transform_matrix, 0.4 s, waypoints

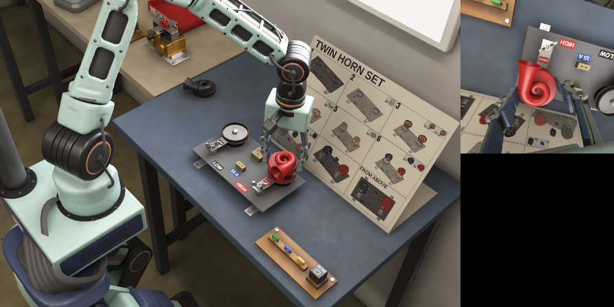R 438 -189 101, -1 0 -100, -50 87 0, 70. Base. Camera -252 -791 1056, 46 52 -72, 76 -65 1
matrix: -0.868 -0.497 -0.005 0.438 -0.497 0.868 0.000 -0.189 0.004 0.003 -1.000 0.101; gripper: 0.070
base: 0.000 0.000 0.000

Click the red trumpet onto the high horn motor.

matrix: -0.868 -0.496 -0.005 0.438 -0.496 0.868 0.000 -0.190 0.005 0.003 -1.000 0.092; gripper: 0.058
